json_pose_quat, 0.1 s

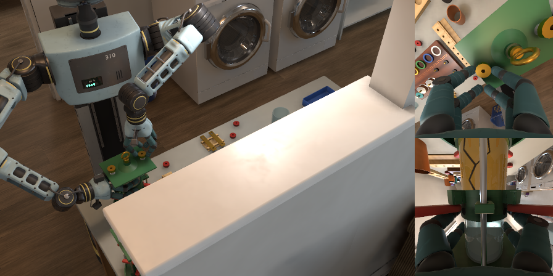R 415 -36 155, -15 97 -21, -99 -15 0, 69, tips 19 -42 131, 19 43 131, -19 38 131, -19 -38 131. L 389 29 242, 0 0 -100, -45 -89 0, 24, tips 18 20 131, 19 -21 132, -19 -9 128, -19 8 128. Base. Camera 1429 -202 1343, -64 29 -71, 42 91 -2
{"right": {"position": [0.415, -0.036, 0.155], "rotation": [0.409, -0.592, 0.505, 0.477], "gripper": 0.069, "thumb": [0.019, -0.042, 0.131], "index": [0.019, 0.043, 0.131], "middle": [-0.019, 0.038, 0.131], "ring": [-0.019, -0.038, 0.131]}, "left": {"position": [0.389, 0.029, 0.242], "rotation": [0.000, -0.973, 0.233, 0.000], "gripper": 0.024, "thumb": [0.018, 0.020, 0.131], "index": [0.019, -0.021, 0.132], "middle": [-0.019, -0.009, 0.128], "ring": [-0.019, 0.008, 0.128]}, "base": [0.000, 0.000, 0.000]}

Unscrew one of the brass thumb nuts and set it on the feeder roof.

{"right": {"position": [0.415, -0.036, 0.156], "rotation": [0.409, -0.590, 0.506, 0.477], "gripper": 0.054, "thumb": [0.019, -0.008, 0.122], "index": [0.021, -0.008, 0.113], "middle": [-0.017, -0.009, 0.113], "ring": [-0.017, 0.008, 0.114]}, "left": {"position": [0.397, 0.037, 0.241], "rotation": [0.000, -0.858, 0.513, 0.001], "gripper": 0.034, "thumb": [0.018, 0.024, 0.131], "index": [0.019, -0.025, 0.131], "middle": [-0.019, -0.021, 0.130], "ring": [-0.019, 0.020, 0.130]}}
